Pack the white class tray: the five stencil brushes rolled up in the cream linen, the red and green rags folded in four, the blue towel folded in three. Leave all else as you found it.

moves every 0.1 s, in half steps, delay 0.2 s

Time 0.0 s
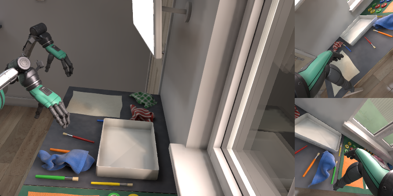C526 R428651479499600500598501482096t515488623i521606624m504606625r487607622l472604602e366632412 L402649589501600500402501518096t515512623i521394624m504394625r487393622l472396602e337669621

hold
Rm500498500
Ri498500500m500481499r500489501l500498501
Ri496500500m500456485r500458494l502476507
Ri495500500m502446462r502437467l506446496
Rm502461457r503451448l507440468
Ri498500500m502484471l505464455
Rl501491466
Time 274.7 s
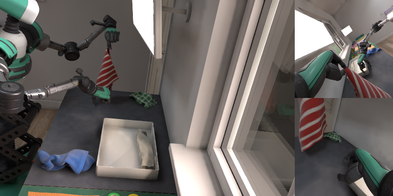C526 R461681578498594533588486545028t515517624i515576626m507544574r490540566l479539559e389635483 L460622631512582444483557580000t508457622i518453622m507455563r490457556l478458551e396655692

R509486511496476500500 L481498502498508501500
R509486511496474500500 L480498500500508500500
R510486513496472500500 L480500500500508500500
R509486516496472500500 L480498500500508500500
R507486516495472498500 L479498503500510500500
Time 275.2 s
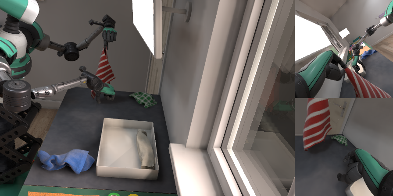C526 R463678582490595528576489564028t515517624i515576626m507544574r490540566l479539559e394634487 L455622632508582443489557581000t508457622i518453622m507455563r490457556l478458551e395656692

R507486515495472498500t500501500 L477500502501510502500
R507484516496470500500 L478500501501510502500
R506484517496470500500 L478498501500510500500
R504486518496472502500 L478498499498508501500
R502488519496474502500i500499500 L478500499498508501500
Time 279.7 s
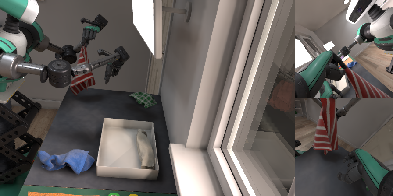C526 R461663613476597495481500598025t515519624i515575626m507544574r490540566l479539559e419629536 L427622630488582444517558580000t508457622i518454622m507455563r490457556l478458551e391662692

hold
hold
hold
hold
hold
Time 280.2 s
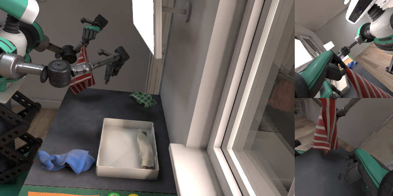C526 R461663613476597495481500598025t515519624i515575626m507544574r490540566l479539559e419629536 L427622630488582444517558580000t508457622i518454622m507455563r490457556l478458551e391662692

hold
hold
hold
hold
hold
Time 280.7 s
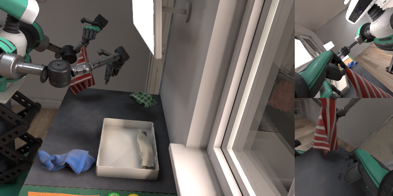C526 R461663613476597495481500598025t515519624i515575626m507544574r490540566l479539559e419629536 L427622630488582444517558580000t508457622i518454622m507455563r490457556l478458551e391662692

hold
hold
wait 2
R481498515500502500500i500499500e497496488
R463496530500506500500t500505499i500494499r500500499
R453496532502506499500t500502500i500497500r499500500
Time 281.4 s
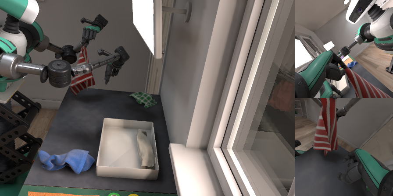C526 R460663614476597496482500598025t515519624i515574626m507544574r490540566l479539559e419629536 L427622630488582444517558580000t508457622i518454622m507455563r490457556l478458551e391662692

R448496526502508499500t500502500i500497500
R448496515t501508499i501492498m500500499r500500499l500500499
R450498505500506500500t500503500i500498500m500500501r501500500l501500500
R452498502500506500500t500503500i500496500m499500500e493498466
R452498500501506502500t499499501i499502501m500500501r500500501l500500501e494496468
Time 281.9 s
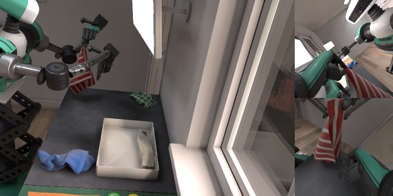C526 R447663620476597497487500599014t516526624i516566624m507544573r490540565l479539559e419630530 L427622630488582444517558580000t508457622i518454622m507455563r490457556l478458551e391662692

R456496500t500504499i500497499m500500499l499500500
R464498499500502500500t500499500i500502500m500500501
R480498500500502500500
Rm500500501l501500500
hold
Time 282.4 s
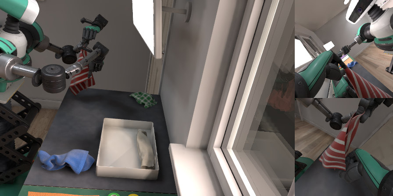C526 R436662620476597498491500600013t515527624i516567625m506543574r490540566l478539559e417629523 L427622630488582444517558580000t508457622i518454622m507455563r490457556l478458551e391662692

R500500500
hold
Rt500502500i499498500
R497496499i500499500m500500499
R497494499t501508499i501493499m500500498r500501498l500500499
R498492501t500503500i500496500m499500500r500501500l500500501
R498494501t500503500m500500501l500500501
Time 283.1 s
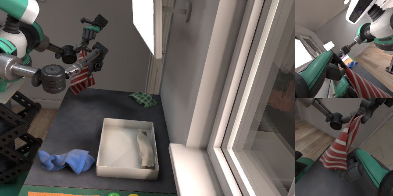C526 R436662620476597498492500600014t515527624i515567625m506543574r490540566l479539559e417629522 L427622630488582444517558580000t508457622i518454622m507455563r490457556l478458551e391662692

Rt500501500i500498500m500500501r500500501l501500500
Rt500510497i501490497m500500498r500500498l500500498
Rt499502500i500497500m500501500r500499500l500500499
Rt499500500i500499500m500501500
Rt501504499i501495499m500500498r500500498l500500499
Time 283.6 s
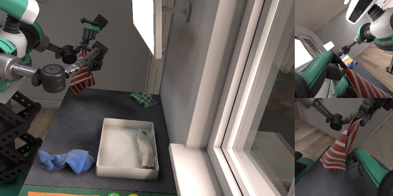C526 R435661620476597498492500600003t516534623i516560624m506543574r490541566l479539559e417629522 L427622630488582444517558580000t508457622i518454622m507455563r490457556l478458551e391662692

Rt500497501i499503501m500500501r500500501l500500501
Rt500503499i500497499m500499500r500501500l501500500
Rt499497502i499504502m500500502r500500501l500500501
Rt500502500i500498500m499500500
Rt500498501i500502501m500500501
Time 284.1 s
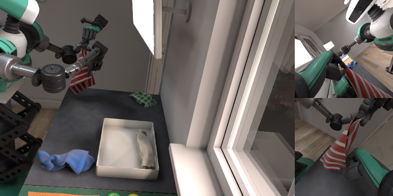C526 R435661620476597498492500600000t515536623i516557624m506543573r490540565l479539559e417629522 L427622630488582444517558580000t508457622i518454622m507455563r490457556l478458551e391662692

Rt500502500i500498499
Rt501507498i501492497m500500498r500500498l501500499
Rt500501500i500500501m500501500r500500501l501500500
Rt500504499i500497499m500500499r499500500
Rt501511496i502490496m500500497r500500498l500500498
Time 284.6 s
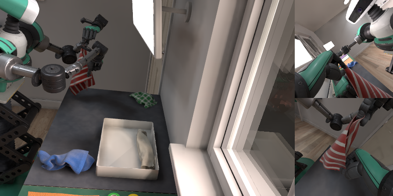C526 R435661620476597498492500600000t515538623i517554624m506544573r490540565l479539559e417629522 L427622630488582444517558580000t508457622i518454622m507455563r490457556l478458551e391662692

Rt502517494i503483493r500500497
Rm500500497r500500497l501500497
Rm500500497r500500497l501501497
Rm500500497r500500497
Rt502517494i503483493m500500497r500500497l500500498
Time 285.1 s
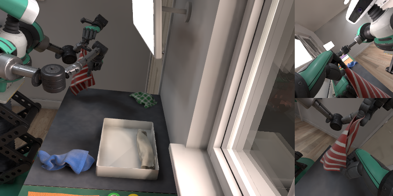C526 R435661620476597498492500600000t515540623i516554625m506544570r490540562l479539556e417629522 L427622630488582444517558580000t508457622i518454622m507455563r490457556l478458551e391662692

Rm500500497r500501497l500500498
Rt502517493m500500497l500500498
Ri503482492m500500497r500501498l500501498
hold
Rt501517493m500501498r499501499l500501499
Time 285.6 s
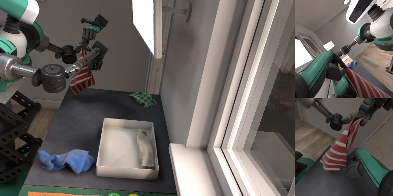C526 R435661620476597498492500600000t515540623i517554625m506544565r490541558l479540553e417629522 L427622630488582444517558580000t508457622i518454622m507455563r490457556l478458551e391662692

Ri495488494r499501499l500501499
Rt505509497i495492496
Ri496491495r500501499
Ri499489494
Rt509508497i501488494r500501499
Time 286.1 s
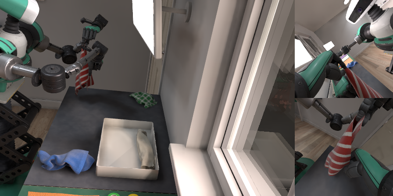C526 R435661620476597498492500600000t508549620i520548623m506545563r490542556l478542551e417629522 L427622630488582444517558580000t508457622i518454622m507455563r490457556l478458551e391662692

hold
hold
hold
hold
hold
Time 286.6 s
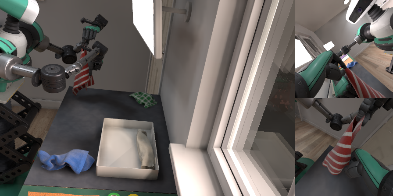C526 R435661620476597498492500600000t506549619i518548623m506545563r490543556l478542551e417629522 L427622630488582444517558580000t508457622i518454622m507455563r490457556l478458551e391662692

hold
hold
hold
hold
hold
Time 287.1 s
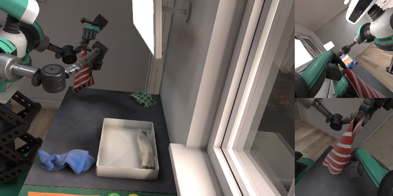C526 R435661620476597498492500600000t506549619i518548623m506545563r490543556l478542551e417629522 L427622630488582444517558580000t508457622i518454622m507455563r490457556l478458551e391662692

hold
hold
hold
hold
hold
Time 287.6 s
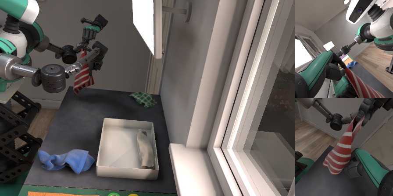C526 R435661620476597498492500600000t506549619i518548623m506545563r490543556l478542551e417629522 L427622630488582444517558580000t508457622i518454622m507455563r490457556l478458551e391662692

hold
hold
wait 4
R508496490503508501500 L503500501503494501500
R520492480506516499500 L507502501503488503500
R525490473506520499500 L511504499503482503500
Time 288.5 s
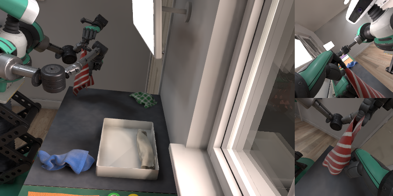C526 R435661620476597498492500600000t506549619i518548623m506545563r490543556l478542551e417629522 L427622630488582444517558580000t508457622i518454622m507455563r490457556l478458551e391662692

R526488471506522499500 L513504499503480503500
R529488471509524500500 L513504500503478503500
R530488469509524500500 L513504500503478503500
R527488468508526498500e482492460 L513506500504476505500
R525488469505526498500 L513506500504476505500
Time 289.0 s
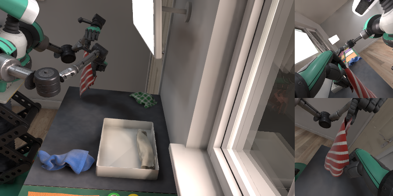C526 R443658613477597510512493599000t506548620i518548623m506545563r490543556l478542551e414630513 L431623630495583445501555583000t508457622i518454622m507455563r490457556l478458551e389662695

R520490471505524498500 L513506499504476505500
R518490472505524498500 L513508499504476505500
R518490472504526498500 L513512499502474505500
R517490470504526498500 L514512498502472505500e477498522
R515490471504526498500 L514512498503472507500
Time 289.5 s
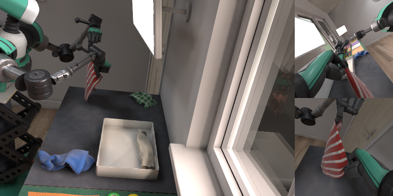C526 R449656606482596520535488593000t506548620i518548623m506545563r490543556l478542551e409628503 L435626630503585448479551583000t508457622i518454622m507455563r490457556l478458551e385662699

R514490472504526498500 L514514496503472507500
R512490473504526498500 L514514496502472505500
R512490473504526498500 L514514496502470505500
R509490476504524498500i502489495 L514514496503470507500
R505490478504524498500e479484479 L514514496503472507500
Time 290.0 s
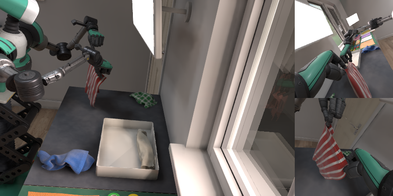C526 R453653598489596527557484581000t506548620i518547623m506545563r490543556l478542551e403627495 L440630629511587452455547576000t508457622i518454622m507455563r490457556l478458551e380662703

R503490479502526499500 L514514496503472507500
R502488481502526499500 L514512498503472507500
R501490482501526497500 L516514497502472508500
R503490483501526497500 L516514497502470508500
R501490484502524499500 L516514497502470508500
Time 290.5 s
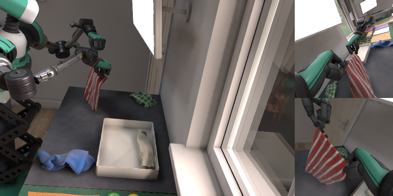C526 R455651593498595530574482564000t506548620i518547623m506545563r490543556l478542551e398624489 L444634628517589458433541561000t507457622i518454622m507455563r490457556l478458551e377660706

R500488485502524499500 L514512496502472508500
R500488487501526497500 L514512496502472508500
R500490487501524497500 L514512496502472508500
R499490489500524500500 L514512498503472507500
R500490491500524500500 L514512496503474507500
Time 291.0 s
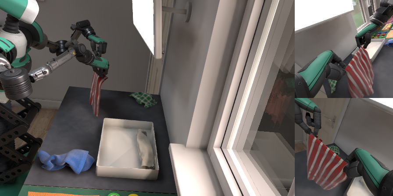C526 R456648589507595531587479544000t506548620i518547623m506545563r490543556l478542551e395622487 L448638628520591464416535541000t507457622i518454622m507455563r490457556l478458551e378658706

R498492492500522500500 L514510496501474506500
R498494492500522500500 L514508496501474506500
R499492494500522500500e503486503 L513508494503474507500
R499492494500522500500 L513510494503474507500
R498494495500522500500 L512508497502474508500
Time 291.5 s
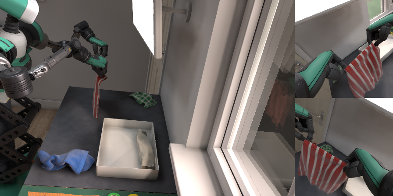C526 R457646586514595529595479525000t506548620i518547623m506545563r490543556l478542551e395621487 L452641627522593470406528519000t507457621i518454622m507455563r490457556l478458551e383657703

R498494496500520500500 L510508498502476508500
R498494496500516500500 L509506496502480505500
R498496496500514500500 L507504497502484504500
R499498498 L504502498501490502500
R500498500
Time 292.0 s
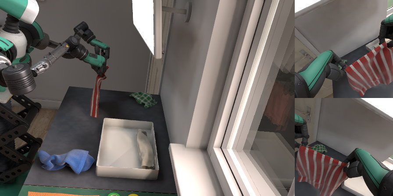C526 R457645584519595526597479507000t506548620i518547623m506545563r490543556l478542551e397618489 L455643626522595476402522498000t507457621i518454622m507455563r490457556l478458551e390656698

hold
hold
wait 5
R501510502 L501510502
R502520504 L502520504
R502526505501500502500 L502526505
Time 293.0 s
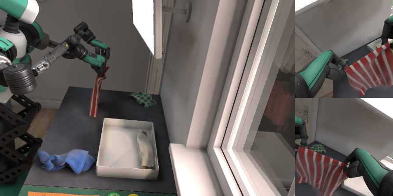C526 R457645584520595525598479505000t506548620i518547623m506545563r490543556l478542551e397618489 L456643626522595477402521495000t507457621i518454622m507455563r490457556l478458551e391656697

R502526505 L502528505
R503528507 L502528505
R503526507 L503526507
R508522507 L507522510
R510520508 L511520510
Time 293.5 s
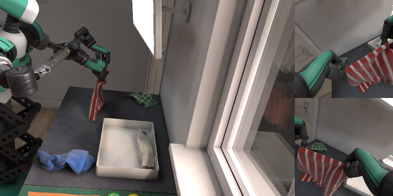C526 R458652586519595525598479505000t506548620i518547623m506545563r490543556l478542551e398621490 L457651627522595477402521495000t507457621i518454622m507455563r490457556l478458551e387659699

R514518511 L516518510
R518516511e512500512 L518516511
R521516512 L521516512
R523514512 L521516512
R524514509 L523514512
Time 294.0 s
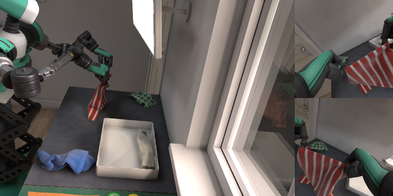C526 R461657588519595525598479505000t506548620i518547623m506545563r490543556l478542551e401623493 L461656630522595477402521496000t507457621i518454622m507455563r490457556l478458551e384661700

R522516510 L522516510
R521520508 L523520507
R522522505 L522522505
R524522504 L524524504
R526524504 L525526506
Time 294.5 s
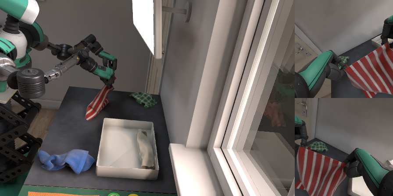C526 R468662591519595525598480505000t506548620i518547623m506545563r490543556l478542551e404625496 L467661633522595477402521495000t507457621i518454622m507455563r490457556l478458551e383662700

R525526506 L524524504
R524524504 L523524503
R521520502 L520522504
R516518501 L515516504
L508508503
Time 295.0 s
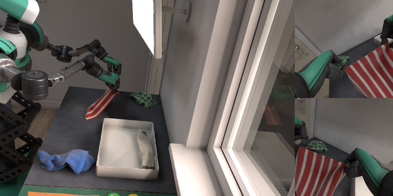C526 R475669592519595525598479505000t506548620i518547623m506545563r490543556l478542551e407628500 L474668634521595477402521496000t507457621i518454622m507455563r490457556l478458551e384664699

R503500501
R500498500 L500500500
hold
hold
hold
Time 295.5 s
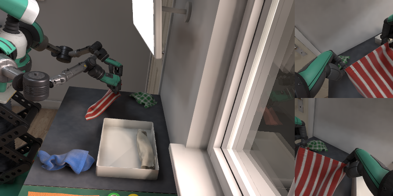C526 R476671593519595525598479505000t506548620i518547623m506545563r490543556l478542551e407629501 L475670635522595477402521495000t507457621i518454622m507455563r490457556l478458551e384664698

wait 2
R512502501499500498500e502494505 L512502501
R526504504500500496500 L526504504500500496500
R535506504499500494500 L535506504499500494500
R537512505499500494500 L537510505499500494500
R540510506501500493500 L542508505500500491500
